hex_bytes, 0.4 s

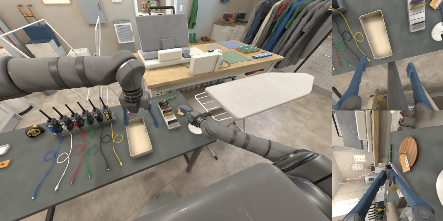R 113 545 536, -49 25 84, 31 94 -11, 8. L -109 395 300, 0 100 0, 100 0 -6, 124. Camera 628, 0 72 69, 100 0 0

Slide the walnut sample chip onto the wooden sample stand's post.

7E67638D78695D951FED6800800800800800800000
